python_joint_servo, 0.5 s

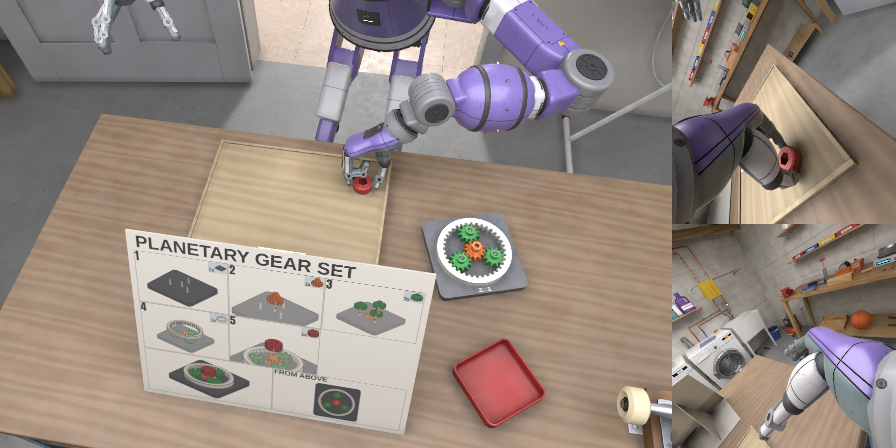R joints 58 82 16 144 -121 90 -53, 464 -306 275, 74 41 -53, 48 -88 0, 96, tips 15 -12 123, 21 106 124, 4 106 125, -13 107 122. L joints 105 58 -72 126 77 -56 -24, 475 94 26, 35 3 -94, -10 100 0, 21, tips 15 -20 124, 15 -68 125, 6 -44 73, -10 -40 65. Torso joints 310. Base. Camera 1100 215 905, -50 -14 -85, -27 96 0
right.servo_j([1.005, 1.432, 0.285, 2.509, -2.111, 1.572, -0.919])
right.gripper.move(0.096)
right.move_thumb(0.015, -0.012, 0.123)
right.move_index(0.021, 0.106, 0.124)
right.move_middle(0.004, 0.106, 0.125)
right.move_ring(-0.013, 0.107, 0.122)
left.servo_j([1.828, 1.011, -1.256, 2.198, 1.349, -0.974, -0.420])
left.gripper.move(0.021)
left.move_thumb(0.015, -0.020, 0.124)
left.move_index(0.015, -0.068, 0.125)
left.move_middle(0.006, -0.044, 0.073)
left.move_ring(-0.010, -0.040, 0.065)
torso.move(0.310)
base.move(0.000, 0.000, 0.000)

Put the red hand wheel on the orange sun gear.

right.servo_j([1.006, 1.434, 0.284, 2.509, -2.110, 1.571, -0.918])
left.servo_j([1.899, 1.037, -1.190, 2.181, 1.471, -1.047, -0.448])
left.gripper.move(0.005)
left.move_thumb(0.016, -0.035, 0.121)
left.move_index(0.018, -0.053, 0.121)
left.move_middle(0.006, -0.044, 0.067)
left.move_ring(-0.010, -0.040, 0.059)
